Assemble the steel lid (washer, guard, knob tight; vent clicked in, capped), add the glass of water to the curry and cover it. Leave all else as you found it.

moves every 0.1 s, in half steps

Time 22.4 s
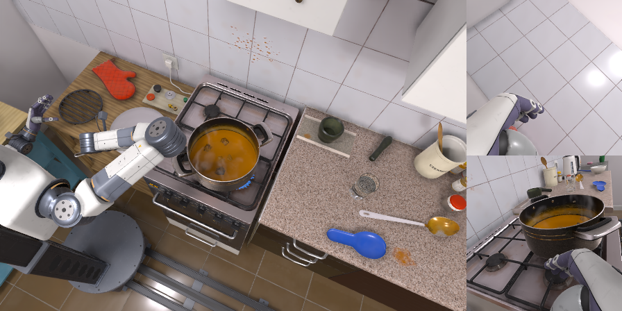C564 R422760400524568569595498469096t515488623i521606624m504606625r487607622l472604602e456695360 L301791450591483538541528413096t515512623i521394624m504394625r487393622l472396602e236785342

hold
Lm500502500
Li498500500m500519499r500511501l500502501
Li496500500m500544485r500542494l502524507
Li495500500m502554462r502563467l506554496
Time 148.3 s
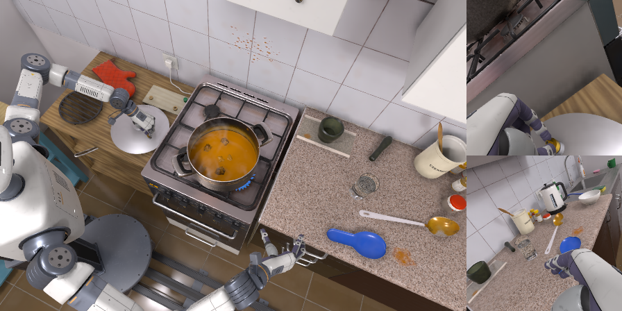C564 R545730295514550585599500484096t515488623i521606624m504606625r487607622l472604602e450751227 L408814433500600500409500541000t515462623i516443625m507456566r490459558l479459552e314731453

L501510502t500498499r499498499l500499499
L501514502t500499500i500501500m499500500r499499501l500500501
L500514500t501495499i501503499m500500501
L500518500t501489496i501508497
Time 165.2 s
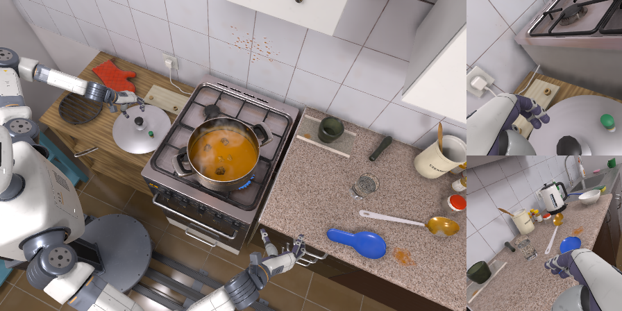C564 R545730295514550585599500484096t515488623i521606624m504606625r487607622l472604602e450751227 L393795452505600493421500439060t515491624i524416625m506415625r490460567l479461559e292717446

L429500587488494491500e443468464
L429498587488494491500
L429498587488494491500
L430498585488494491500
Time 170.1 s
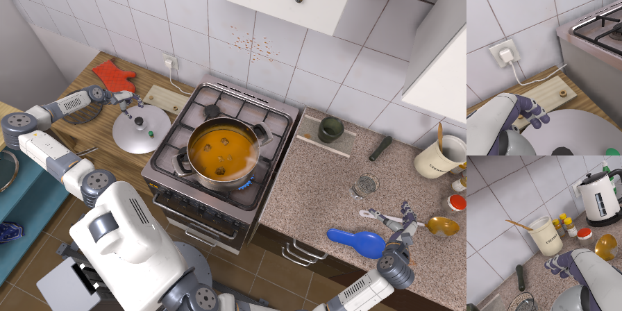C564 R637730318481542589598501520096t515488623i521606624m504606625r487607622l472604602e561751231 L395794451530594483450500414060t515491624i524416625m506415625r490460566l479461559e335714373

R548556536520486503500
R525578521
R509590513
R500586516
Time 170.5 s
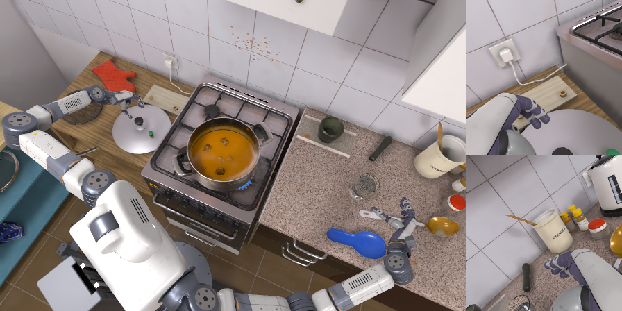C564 R643744324475534591596500527096t515488623i521606624m504606625r487607622l472604602e560755241 L395794451530594483450500414060t515491624i524416625m506415625r490460566l479461559e335714373

R492572531500500500500
R486556544
R487536548
R487524540
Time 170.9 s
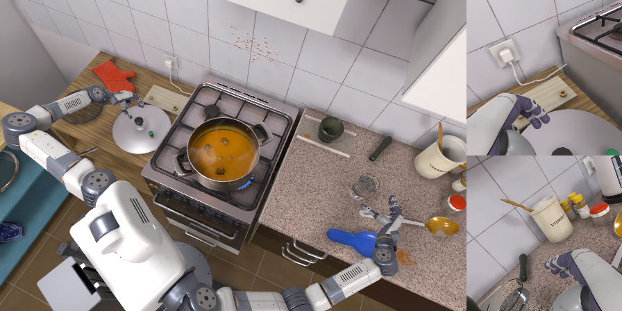C564 R641756332474534591596500527096t515488623i521606624m504606625r487607622l472604602e558760246 L395794451530594483450500414060t515491624i524416625m506415625r490460566l479461559e335714373

R493510525
hold
hold
hold
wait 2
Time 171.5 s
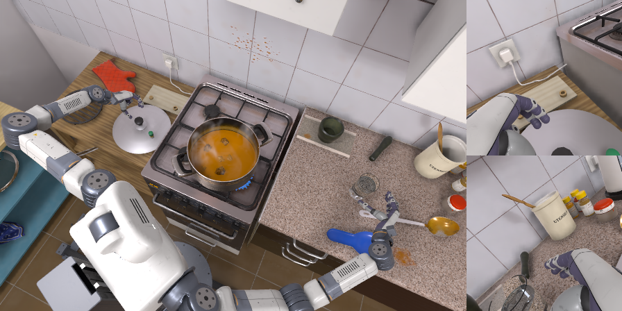C564 R640757335475534591596500527096t515488623i521606624m504606625r487607622l472604602e558760248 L395794451530594483450500414060t515491624i524416625m506415625r490460566l479461559e335714373

R493508517t500504501i500498501m500499500r500497500l500498501
R488518536t500516504i500492503m500496501
R487526550t500508502i500495501m500496500
R486524552t500502500i500496500m500496500r500495500l500499501
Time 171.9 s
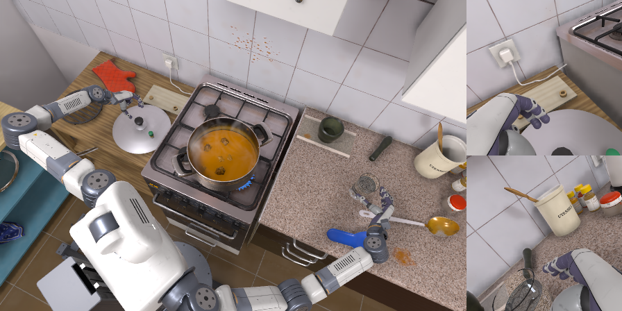C564 R638761342474534591596500527087t515498626i521597627m504602626r488603622l472602603e557762251 L395794451530594483450500414060t515491624i524416625m506415625r490460566l479461559e335714373

R487522548i500501499m500496500
R487516540m500497500
R491514535i500504498l500498501
R492512531i500504498l500497501
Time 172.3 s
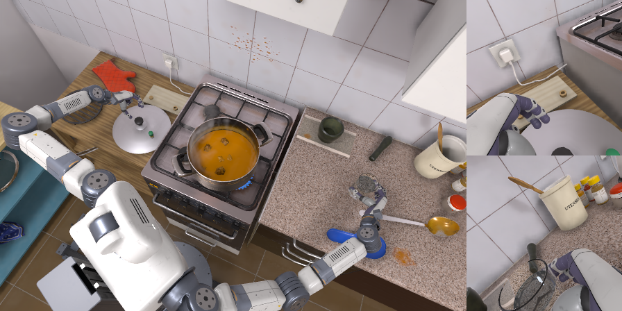C564 R636764350475534591596500527087t515495625i521595627m504599626r488599622l472601604e555762257 L395794451530594483450500414060t515491624i524416625m506415625r490460566l479461559e335714373

R495508519t500507501m500499500l500498501
Rt500519502i500499500m500496500
Rt501530500i500492501m500492500
R500500500t501532498i500489502m500491500r500497500l500497501
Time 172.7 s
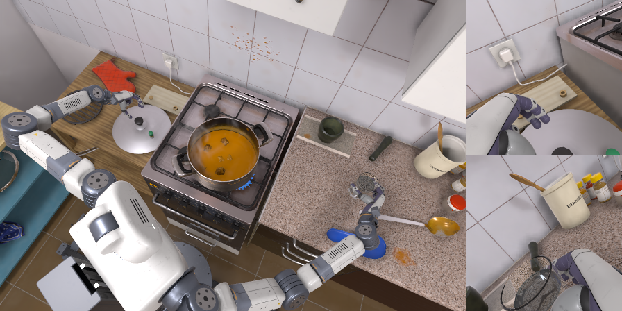C564 R635765352475534591596500527071t516507626i521594628m504593626r488599622l472599605e555762259 L395794451530594483450500414060t515491624i524416625m506415625r490460566l479461559e335714373

Ri500487502
Rt501529495i500483500m500494499r500494500l500496502
Ri500481500m500495499r500495500l500497502
Rt501528495i500481499m500493499r500495500l500496502
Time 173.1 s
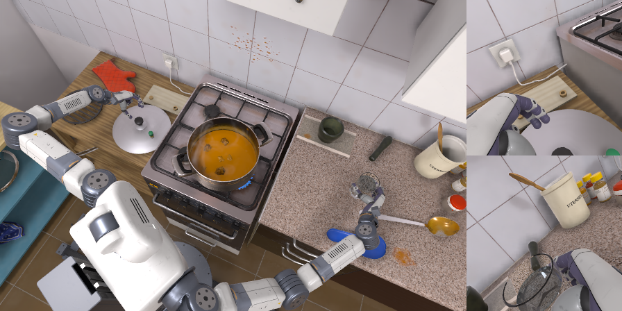C564 R635765352474534590596500527062t516512625i521589627m504589625r488593622l472594607e555762259 L395794451530594483450500414060t515491624i524416625m506415625r490460566l479461559e335714373

Rt501529494i500482499m500489499r500494500l501494502
Rt502530494i500483499m500488499r500494500l501495502
hold
Rt501531493i500485499r500495500
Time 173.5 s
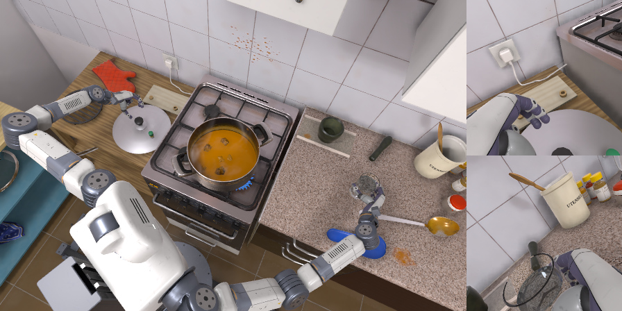C564 R636765352475534590596500527060t516512625i521587626m504588625r488589622l473589609e555762259 L395794451530594483450500414060t515491624i524416625m506415625r490460566l479461559e335714373

hold
hold
hold
hold
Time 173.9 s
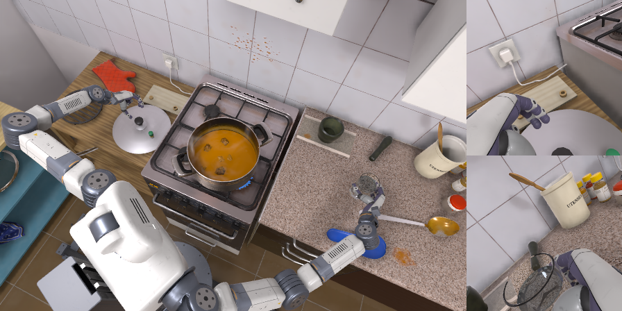C564 R636765352475534590596500527060t515512625i520586626m504588625r487588622l473589609e555762259 L395794451530594483450500414060t515491624i524416625m506415625r490460566l479461559e335714373

hold
hold
R499498498
hold
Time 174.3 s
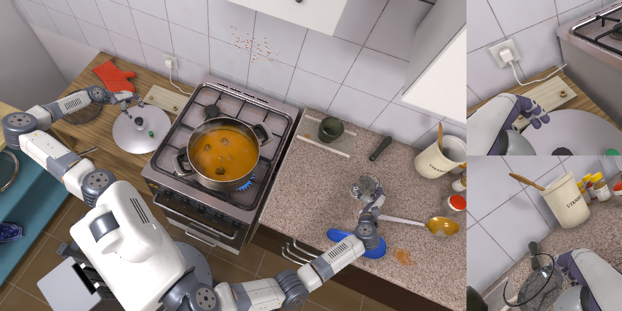C564 R635765352475534590596500527060t515512625i520586626m504588625r487588622l473589609e555762259 L395794451530594483450500414060t515491624i524416625m506415625r490460566l479461559e335714373

R501496498
hold
hold
hold
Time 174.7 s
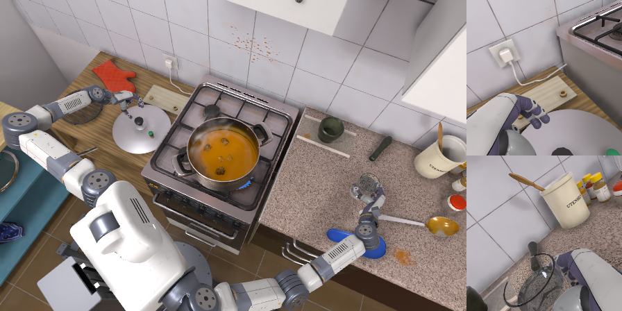C564 R636765352475534590596500527060t515512625i520586626m504588625r487589622l473589609e555762259 L395794451530594483450500414060t515491624i524416625m506415625r490460566l479461559e335714373

R498482499
R498466499
R498448499
R496442499
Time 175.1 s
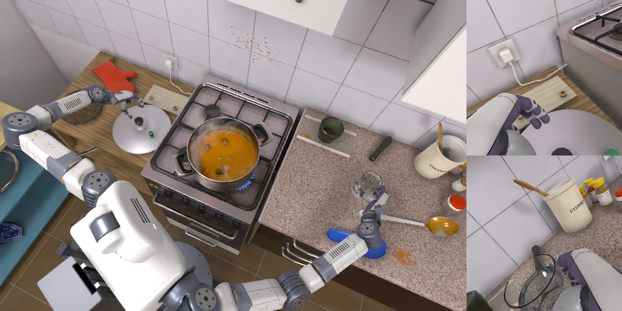C564 R635759352475534591596500527060t514512625i520586626m504588625r487589622l473589609e556761258 L395794451530594483450500414060t515491624i524416625m506415625r490460566l479461559e335714373

R496428501e515474490
R494416500
R489408503
R481408503
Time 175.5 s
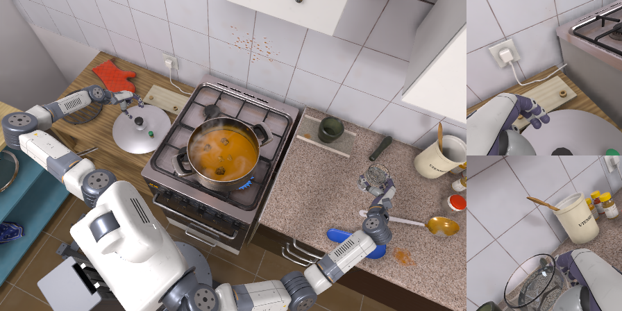C564 R634742353475534591596500527060t514512624i520586626m504588625r487589622l473589609e559756256 L395794451530594483450500414060t515491624i524416625m506415625r490460566l479461559e335714373

R463416507499498498500
R444432510t504531494
R426452513499498496500
R413472514499496496500
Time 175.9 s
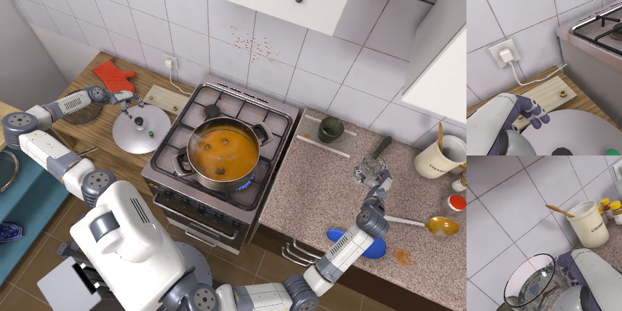C564 R622730355475535590596498528060t515512625i520586626m504588625r487589622l473589609e560755254 L395794451530594483450500414060t515491624i524416625m506415625r490460566l479461559e335714373

R409488515497496495500
R407494514497496495500
R407498514499496496500
R407496514499496496500
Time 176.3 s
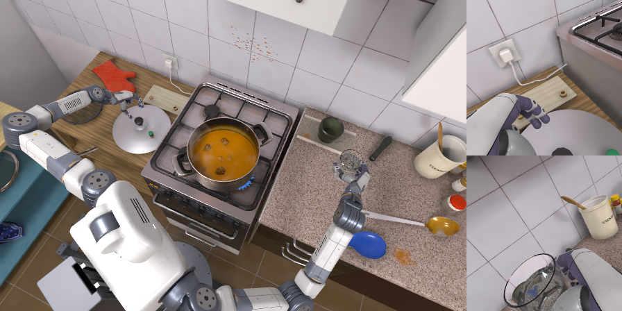C564 R603730358474537589595496530060t515512625i520586626m504588625r487589622l473589609e557761250 L395794451530594483450500414060t515491624i524416625m506415625r490460566l479461559e335714373

R407496514499496496500
R407496514497496495500
R407498514497496495500
R407496516497496495500e490516506
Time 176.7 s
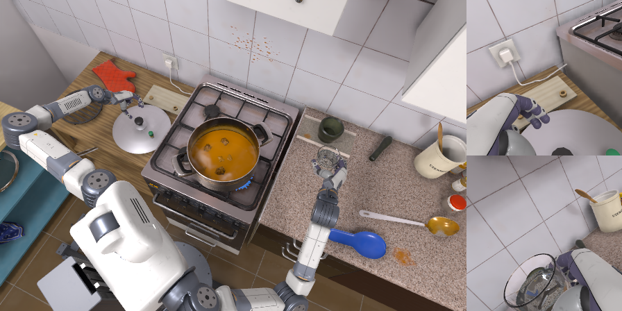C564 R585730361473540588595493532060t515512625i520586626m504588625r487589622l473589609e554765250 L395794451530594483450500414060t515491624i524416625m506415625r490460566l479461559e335714373

R407498516499496496500e489516510
R407496514499496496500
R407498514497494495500
R407496514
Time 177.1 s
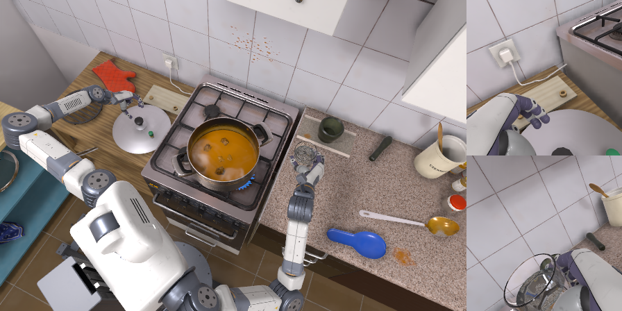C564 R566730365472542587593491535060t515512625i520586626m504588625r487588622l473589609e552769253 L395794451530594483450500414060t515491624i524416625m506415625r490460566l479461559e335714373

R407498514497496495500
R407496514497496495500
R409498515497496495500
R409498515499496496500
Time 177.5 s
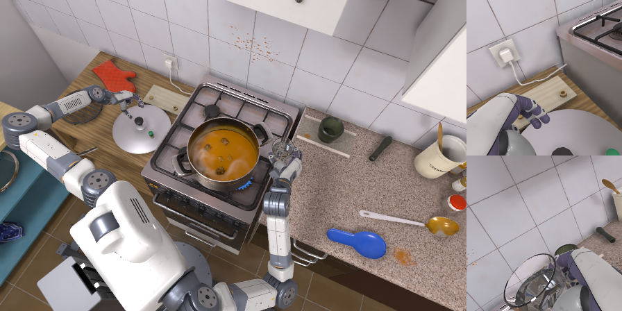C564 R547730368472544585592489537060t515512625i520586626m504588625r487588622l473589609e548772260 L395794451530594483450500414060t515491624i524416625m506415625r490460566l479461559e335714373

R407498514499496496500
R407496514497496495500e482504545
R407496514497496495500e481500549
R411496515497496495500e480500551
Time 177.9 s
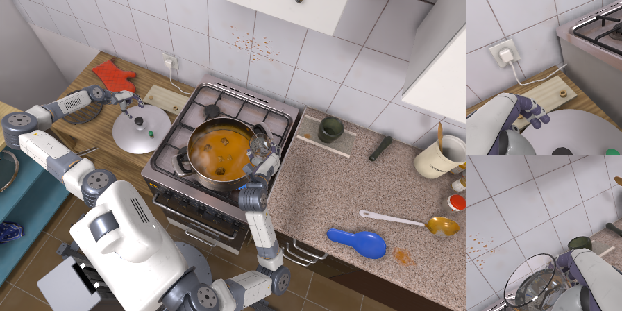C564 R528730371471545584591486539060t515512625i520586626m504588625r487588622l473589609e544774269 L395794451530594483450500414060t515491624i524416625m506415625r490460566l479461559e335714373

R422498514e479502548
R435496511499496498500e481500540
R455498506499498498500e486500527
R472498503e491498516
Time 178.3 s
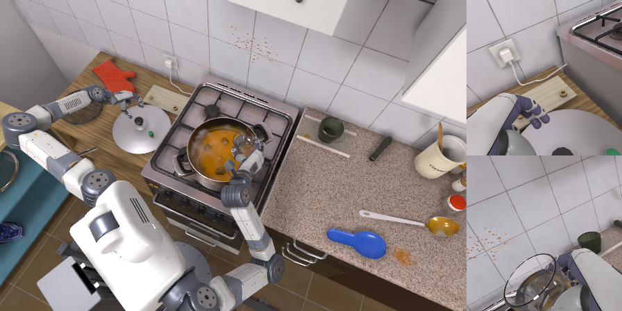C564 R516730373470547583590485540060t515512625i520586626m504588625r487588622l473589609e540774277 L395794451530594483450500414060t515491624i524416625m506415625r490460566l479461559e335714373

R488498499e498498508
hold
hold
hold
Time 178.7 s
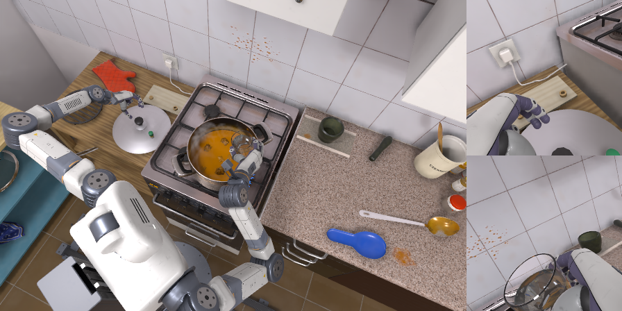C564 R515730373470547583590485540060t515512625i520586626m504588625r487588622l473589609e539774278 L395794451530594483450500414060t515491624i524416625m506415625r490460566l479461559e335714373

hold
hold
hold
hold
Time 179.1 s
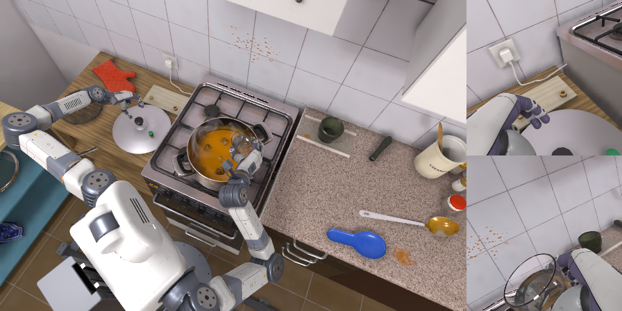C564 R515729373470547583590485541060t515512625i520586626m504588625r487588622l473589609e539774278 L395794451530594483450500414060t515491624i524416625m506415625r490460566l479461559e335714373

hold
hold
hold
hold
